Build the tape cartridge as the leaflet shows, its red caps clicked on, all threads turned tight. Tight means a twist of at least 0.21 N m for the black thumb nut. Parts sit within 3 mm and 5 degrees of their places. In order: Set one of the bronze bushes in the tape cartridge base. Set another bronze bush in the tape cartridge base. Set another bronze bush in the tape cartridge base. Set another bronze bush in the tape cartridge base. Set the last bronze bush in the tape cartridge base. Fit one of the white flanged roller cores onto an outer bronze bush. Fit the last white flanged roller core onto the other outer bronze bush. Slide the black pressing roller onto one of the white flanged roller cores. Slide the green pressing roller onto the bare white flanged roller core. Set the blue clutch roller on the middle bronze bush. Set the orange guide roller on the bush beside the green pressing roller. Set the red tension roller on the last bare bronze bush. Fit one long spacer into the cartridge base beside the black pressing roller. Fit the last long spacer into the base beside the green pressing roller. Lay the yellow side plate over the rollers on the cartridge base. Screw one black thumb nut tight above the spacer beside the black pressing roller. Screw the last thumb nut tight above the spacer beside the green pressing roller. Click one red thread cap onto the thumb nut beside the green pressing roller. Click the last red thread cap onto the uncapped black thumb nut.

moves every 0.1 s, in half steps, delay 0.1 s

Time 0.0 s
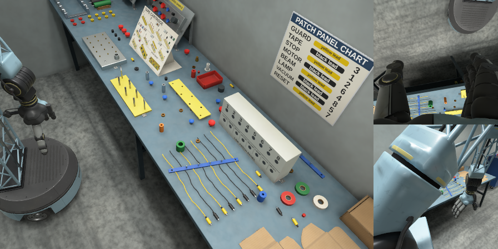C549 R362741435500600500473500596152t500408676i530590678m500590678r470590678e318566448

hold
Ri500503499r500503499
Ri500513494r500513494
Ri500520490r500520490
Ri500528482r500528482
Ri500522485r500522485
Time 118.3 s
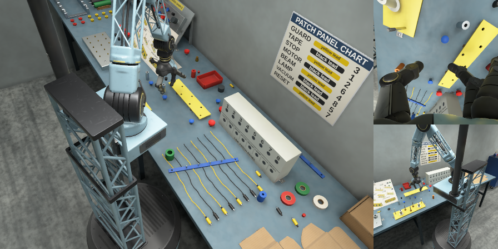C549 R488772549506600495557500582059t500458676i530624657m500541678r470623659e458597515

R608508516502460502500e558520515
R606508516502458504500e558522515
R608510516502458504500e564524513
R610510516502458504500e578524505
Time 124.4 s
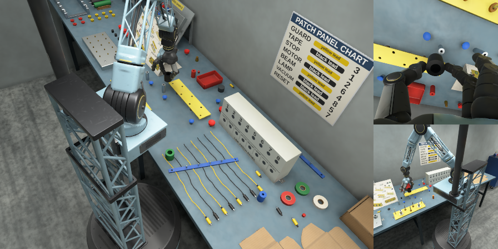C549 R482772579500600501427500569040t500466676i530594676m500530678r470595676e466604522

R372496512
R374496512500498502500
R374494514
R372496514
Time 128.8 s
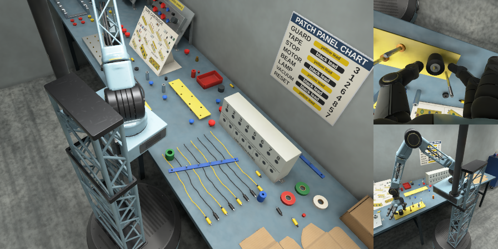C549 R410791587500600500427500568059t500458676i530622659m500541678r470622659e419620534

R500456500
R500452500r500501499
R500464500
R500482500
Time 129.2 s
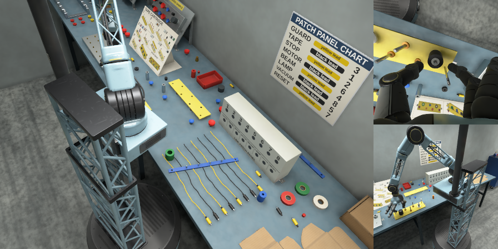C549 R410782587500600501427499568059t500458676i530624657m500541678r470624657e421615529

hold
hold
R502500500
B496500499
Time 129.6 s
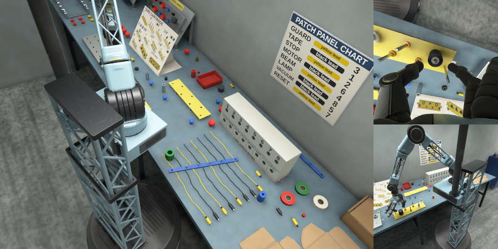C549 R410781587500600500427500568059t500458676i530624657m500541678r470624657e421613528

B487500495
B473500489
B460501484
B449501479
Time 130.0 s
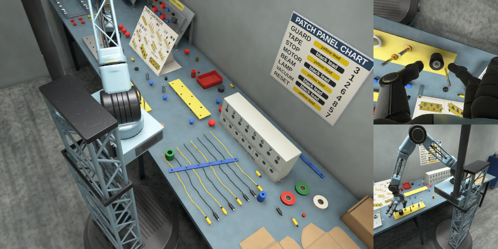C549 R408781583500600500428500569059t500458676i530624657m500541678r470624657e419613525

R502498498 B441501476
R502498498500502500500 B435501474
R500498498 B433502473
B435502474
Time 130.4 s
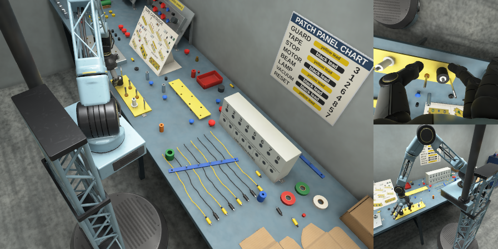C549 R401781567500600500434500575059t500458676i530624657m500541678r470624657e408613510

B440501477
B448501480
B458501483
R502500502 B470501488
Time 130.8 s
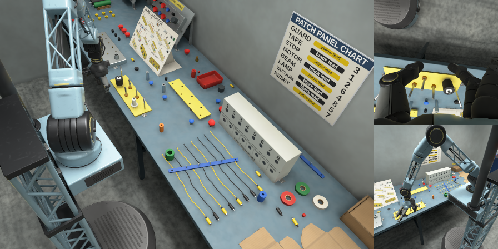C549 R393781553500600500439500579059t500458676i530624657m500541678r470624657e396613495

B484500495
hold
hold
hold
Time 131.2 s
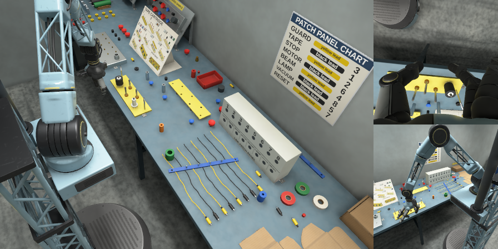C549 R391781550500600500440500580059t500458676i530624657m500541678r470624657e391613490

hold
hold
hold
R520496482500498500500
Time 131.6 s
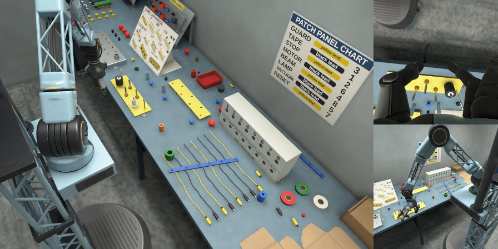C549 R391781550500600500440500580059t500458676i530624657m500541678r470624657e391613490

R543492461500494500500
R567492441500490500500
R579496429500488500500
R587498422500488500500
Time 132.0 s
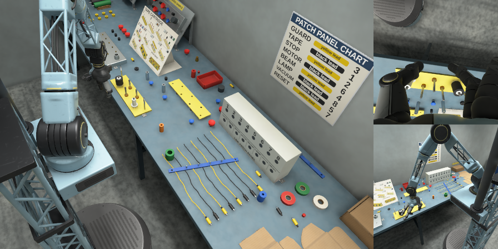C549 R398780543500600500437500578059t500458676i530624657m500541678r470624657e397610487

R594500416500486500500
R598500416500486500500
R596502416498486500500
R596502416498488500500
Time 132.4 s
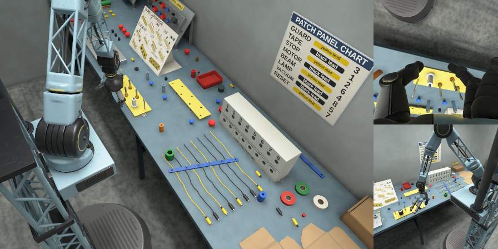C549 R419780524500600501429499570059t500458676i530624657m500541678r470624657e412604482

R596502416498488500500
R598502416500486500500
R596504416500486498500
R596506416498486498500
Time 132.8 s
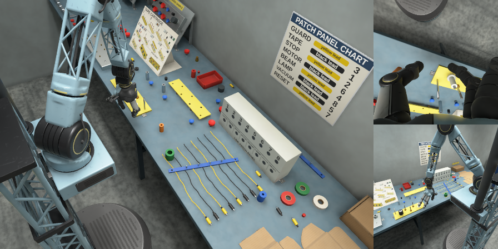C549 R439780506500600501422499563059t500458676i530624657m500541678r470624657e429601475

R594506416498488500500
R594506418500488500500
R594506418500488500500
R591506420498488498500
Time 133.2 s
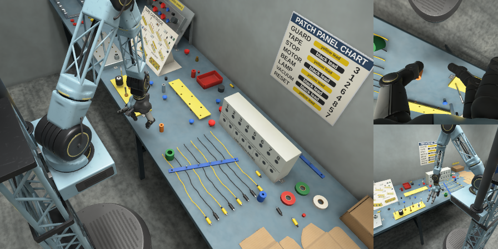C549 R458782489499600501417499555059t500458676i530624657m500541678r470624657e446600466

R591508422498488498500e565504455
R589508422500488500500e565506451
R587508420500488500500e567506445
R585510424500488498500e567508443
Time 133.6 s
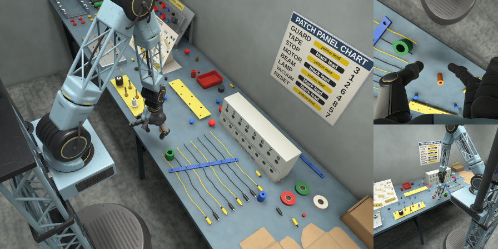C549 R474783474499600500412499548059t500458676i530624657m500541678r470624657e462601455

R581512427500488498500e563512443
R569512439500490500500e551512451
R553510453498492500500e539510465
R533508473498496498500e524508480
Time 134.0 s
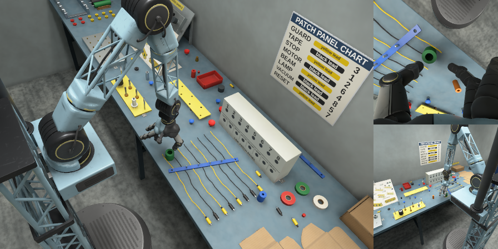C549 R491786458499600501408499540059t500458676i530624657m500541678r470624657e475603442

Re508504496
R502500498
hold
hold
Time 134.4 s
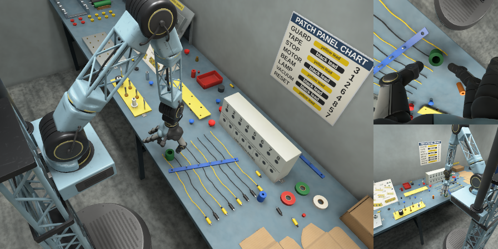C549 R494786456500600500408500539059t500458676i530624657m500541678r470624657e478604439

R498510500
R496526500
R496542500
R498552500m500499500
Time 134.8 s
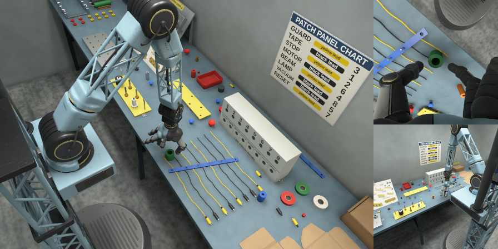C549 R493790456500600500408500539059t500458676i530624657m500541678r470624657e479606441

R500546500t500504500m500496500
R500530500t500505500m500495500
R500514500m500495500
Rt500505500m500495500
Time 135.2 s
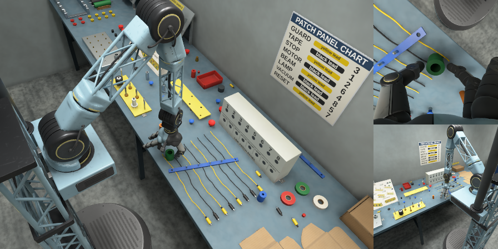C549 R493798456500600500408500539053t500461676i530624657m500537678r470624657e484614449

Rt500505500m500495500
Rt500505500m500495500
Rt500505500m500495500
Rt500505500m500495500
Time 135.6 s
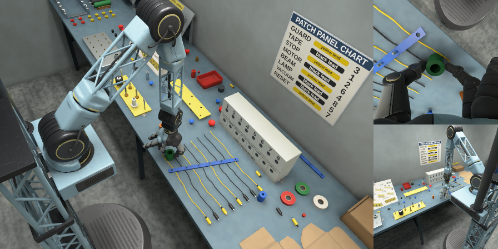C549 R493798456500600500408500539042t500466676i530624657m500532678r470624657e484614449

Rt500505500m500495500
R500496500t500502500m500495499r500500501
R500488500t500505498i500497503m500490497r500497503
R500476500t500509497i500493506m500484495r500493506
R500464500i500491508r500493506
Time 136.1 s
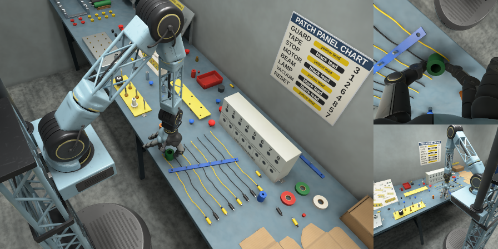C549 R493797456500600500408500539039t500468676i530624658m500530679r470624657e483613449

R500452498t500510497i500492507m500484495r500492506
R500438498i500492506r500492506
R486436518500496500500i500492505r500492506
R467440549500490500500i500494504r500492505e444454489
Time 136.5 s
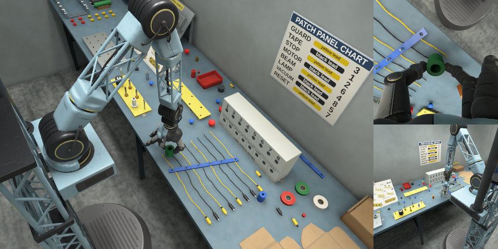C549 R493788456500600500408500539037t500468675i530614666m500529678r470615665e478605441

R447452581500484500500i500494504r500492505e440466519
R436464599500482502500i500492504r500492505e439478537
R432472603500482502500i500494503r500492505e443486543
R430476605500480500500i500496502r500492504e447492541
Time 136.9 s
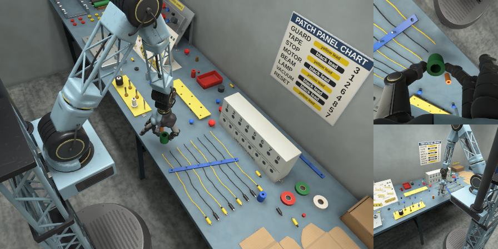C549 R484777470501600500405501530037t500468675i530606671m500529678r470606671e466597443

R430476605500480500500i500495503e453494539
R430478605500480500500e457498539
R430480605502480502500i500496502r500496502e459502537
R428480605502480502500e463504537
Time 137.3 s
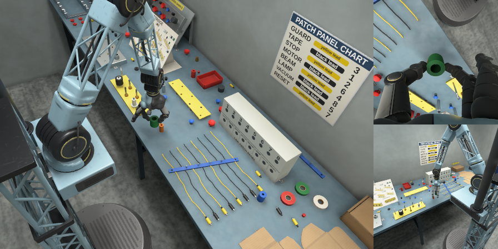C549 R472773489501600500402501518037t500468675i530600674m500529678r470598675e455596452

R430480605500480500500
R430482607500480500500
R430486607502478500500i500498500
R430486605502480502500
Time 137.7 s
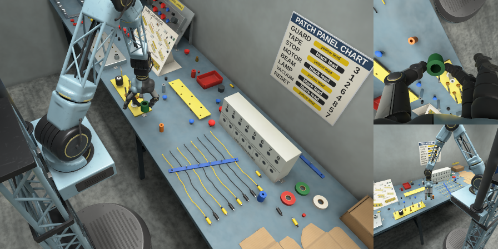C549 R456769514501600499400501502037t500468675i530597676m500529678r470595677e447597461

R434500597502482502500
R442522587502484500500
R455538567500486500500
R467540549500490500500
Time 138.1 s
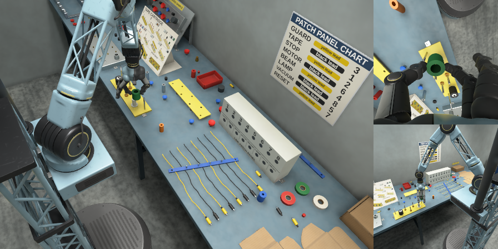C549 R443769534500600500401500488037t500468675i530595676m500529678r470594677e444603472

R483528528502494500500
R494512510
hold
hold
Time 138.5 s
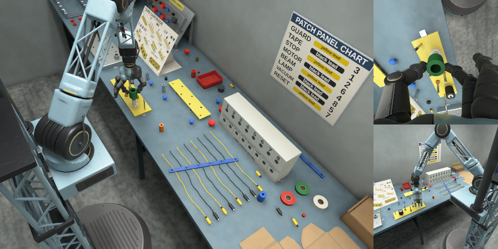C549 R438775541500600500401500483037t500468675i530595676m500529678r470594677e442609479

R502502500
R502516502
R502528502
R500528502
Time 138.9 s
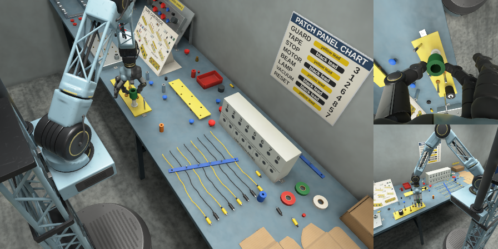C549 R439776541500600500401500483037t500468675i530595676m500529678r470594677e443610480

R498520500
R498514498
R500512498
R502508500
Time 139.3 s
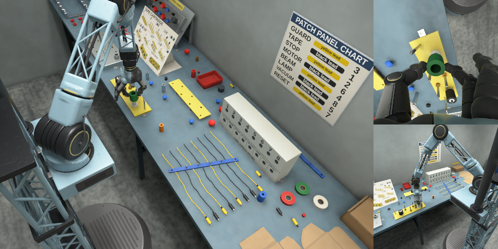C549 R439781542500600500401500483037t500468675i530595676m500529678r470594677e443613483

hold
hold
hold
R500512500
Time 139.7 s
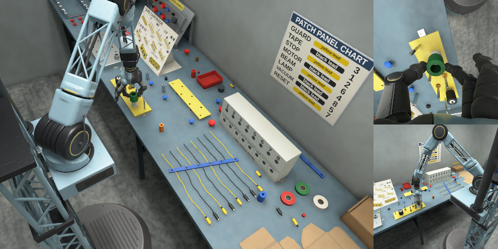C549 R439782542500600500401500483037t500468675i530595676m500529678r470594677e443614483

R500526500
R500540500
R500546498
R500536498
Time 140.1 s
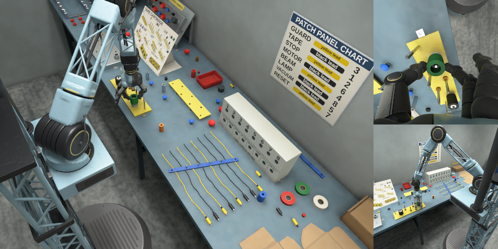C549 R439788542500600500401500483037t500468675i530595676m500529678r470594677e443617486

R500520498t500507499i500499500m500488497
R500506500t500502499i500499500m500496499
R500504500t500499500i500501500m500501500
Ri500501500
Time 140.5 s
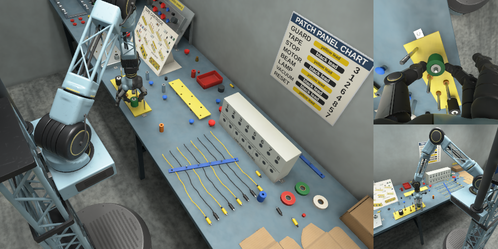C549 R439792542500600500401500483038t500468676i530594676m500529678r470594677e443620489

R500502500500500502500t500499500m500501500
Rt500499500m500501500
Rt500497500m500503500
Rt500492500i500509495m500508500r500510495
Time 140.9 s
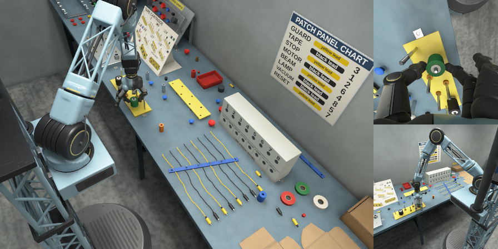C549 R439792542500600500401500483041t500466676i530596676m500531678r470594677e444621489

Rt500490500i500517491m500509500r500517491
Rt500493500i500517490r500523486
Ri500516490r500519487
R500498500i500514490
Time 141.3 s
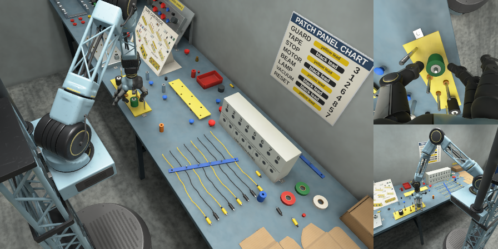C549 R439792542499600500401500483057t500459676i530609668m500539678r470610669e444621489

R500490500i500511492r500508493
R500478500i500507494e490484490
R500460498r500504497e490472478
R502442496t500501500m500498500e497462466
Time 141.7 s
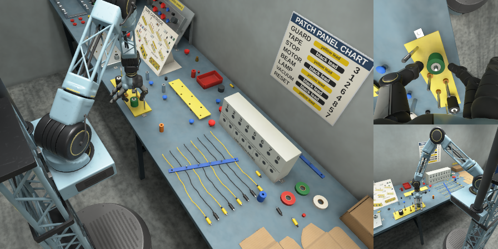C549 R439790542499600500401500483059t500458676i530623658m500541678r470623658e444619488

R516424486500502500500t500505500m500495500e507448448
R535414473500506500500e515440432
R563434449500510500500m500495500
R587466428498512500500t500503500i500502498m500495499r500499501
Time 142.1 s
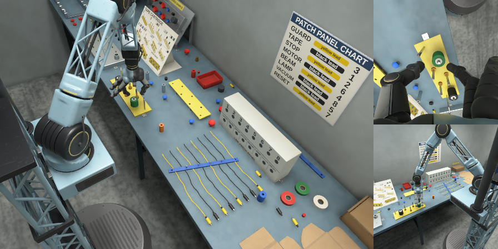C549 R443774538500600501401500486052t500461676i530622660m500537678r470625657e444609478

R602492418498514500500t500501500i500503497m500498500r500500499
R604502416500514500500t500501500i500504496r500500499
R604504414500514500500m500501500r500501499
R606504412498516500500
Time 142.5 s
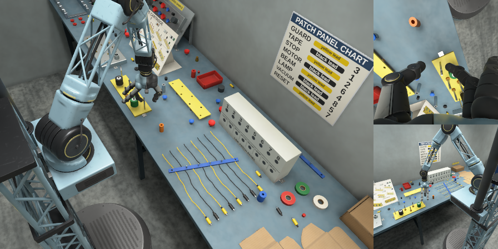C549 R461772523500600501400500494048t500463676i530621660m500534678r470624657e453603465

R606506414498516500500
R604506412500514500500i500503497
R604506412500514500500e549498447
R606506414500516500500
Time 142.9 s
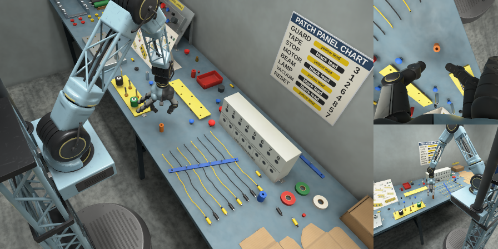C549 R484773502499600501400499506048t500463676i530621660m500535678r470625656e465602453

R606506416498516500500
R606506414498516498500i500503497
R604506412500514498500
R602508414500514498500
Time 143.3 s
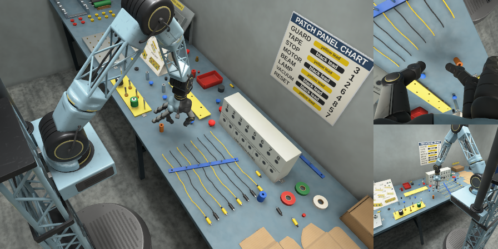C549 R506775484500600500402500517048t500463676i530620661m500535678r470625656e476603441

R604510414500514500500i500503497
R606510414500516500500
R604508414500516500500i500503497
R604508414500514498500i500503497e539522447
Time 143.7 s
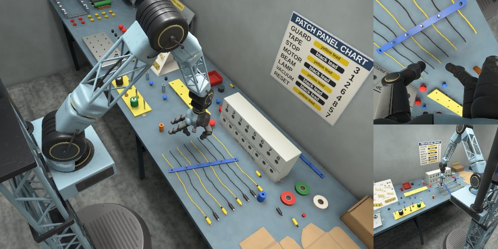C549 R527776466499600501404499528048t500463676i530618663m500535678r470625656e486606427

R604508414498514498500i500503497
R604510414498516498500
R604510412500516500500
R604510412500514500500
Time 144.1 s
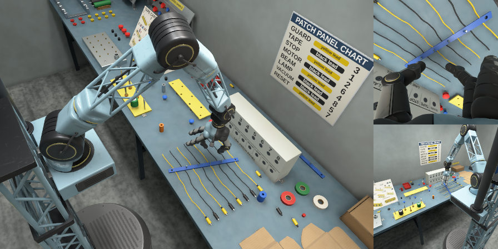C549 R548778448499600500407499538048t500463676i530616665m500535678r470625656e495611415

R604510414500514498500i500506495
R602512416500516498500
R602512414500516498500
R604512412500514498500i500505496
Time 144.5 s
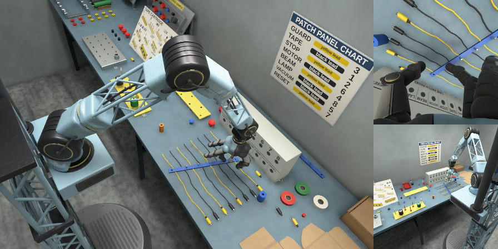C549 R569781430499600500412499548048t500463676i530618663m500535678r470625656e503619402

R604512414498514498500i500505496e535550461
R602512416498514498500i500505496e535554465
R595512422500514498500i500504496e533554467
R585512428500512498500
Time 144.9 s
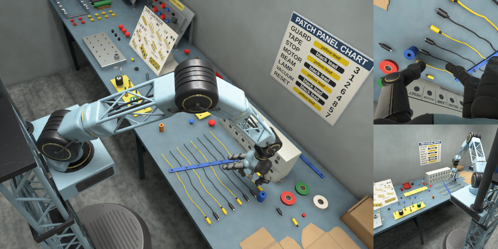C549 R587783414499600500416499555048t500463676i530622660m500535678r470625656e511630393

R567512443500510498500
R549512461500508498500
R526508480
hold
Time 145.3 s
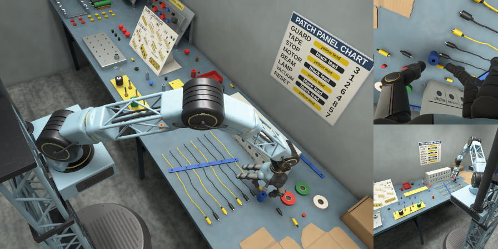C549 R603785401499600501421499562048t500463676i530624657m500535678r470625656e516641387

hold
R498498500
hold
hold
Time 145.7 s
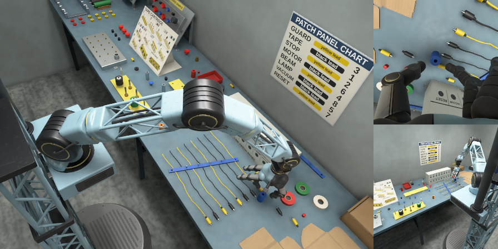C549 R603786401500600501421499561048t500463676i530624657m500535678r470625656e517641386

R500514504498500500500
R502532504
R502548504
R502552500t500501500m500499500
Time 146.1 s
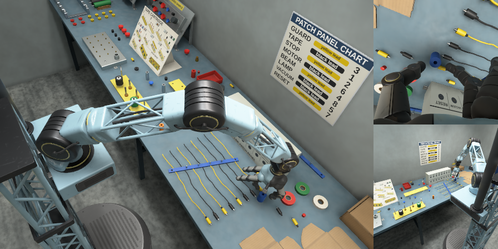C549 R603790401500600500421500561048t500463676i530624657m500535678r470625656e518643387

R498540500t500505500m500495500
R498524502
Rm500495500
Rt500505500m500495500
